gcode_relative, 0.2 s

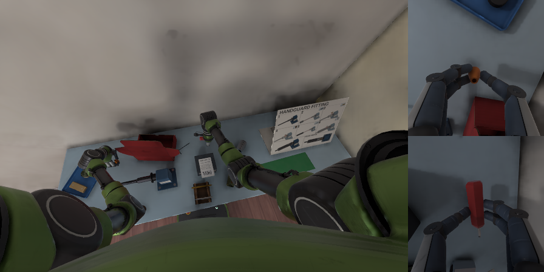R 554 -84 57, 31 -1 -95, 95 -5 31, 19, tips 0 -17 143, 12 19 146, -12 19 146. L 466 496 61, 1 1 -100, 100 0 1, 12, tips 0 14 144, 12 -15 145, -12 -15 145. Base. Camera 97 -6 961, 47 -6 -88, -12 -99 0

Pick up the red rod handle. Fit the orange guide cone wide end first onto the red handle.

T1 G91 G1 X0.6 Y3.8 Z11.4 A2.1 B1.9 C-5.5 S4.1
T2 G91 G1 X16.9 Y9.4 Z31.1 A1.3 B-1.1 C-0.9 S0.0
T2 M100 (thumb) 0.0 1.1 1.0
T2 M100 (index) 0.0 -1.0 1.0
T2 M100 (middle) 0.0 -1.0 1.0
